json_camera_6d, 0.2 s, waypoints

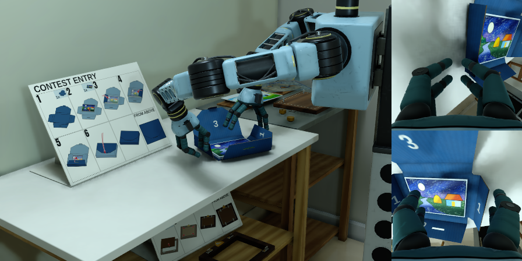R 173 -15 1801, -14 96 23, 88 1 47, 112, tips 18 -72 128, 19 72 128, -19 73 128, -19 -72 128. L 9 57 1657, 43 77 47, 78 -58 22, 15, tips 19 16 131, 19 -16 131, -19 -16 131, -19 16 131. Base. Camera 1394, -1 -95 -31
{"right": {"position": [0.173, -0.015, 1.801], "rotation": [-0.450, -0.272, 0.851, 0.882, 0.013, 0.471], "gripper": 0.112, "thumb": [0.018, -0.072, 0.128], "index": [0.019, 0.072, 0.128], "middle": [-0.019, 0.073, 0.128], "ring": [-0.019, -0.072, 0.128]}, "left": {"position": [0.009, 0.057, 1.657], "rotation": [-0.444, -0.273, 0.854, 0.785, -0.578, 0.223], "gripper": 0.015, "thumb": [0.019, 0.016, 0.131], "index": [0.019, -0.016, 0.131], "middle": [-0.019, -0.016, 0.131], "ring": [-0.019, 0.016, 0.131]}, "base": [0.000, 0.000, 0.000]}

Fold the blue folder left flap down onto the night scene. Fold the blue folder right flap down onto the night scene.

{"right": {"position": [0.173, -0.010, 1.803], "rotation": [-0.449, -0.274, 0.850, 0.882, 0.015, 0.471], "gripper": 0.112, "thumb": [0.018, -0.071, 0.128], "index": [0.019, 0.072, 0.128], "middle": [-0.019, 0.073, 0.128], "ring": [-0.019, -0.072, 0.128]}, "left": {"position": [0.009, 0.058, 1.656], "rotation": [-0.443, -0.273, 0.854, 0.785, -0.578, 0.223], "gripper": 0.016, "thumb": [0.019, 0.016, 0.131], "index": [0.019, -0.016, 0.132], "middle": [-0.019, -0.017, 0.131], "ring": [-0.019, 0.016, 0.131]}, "base": [0.000, 0.000, 0.000]}
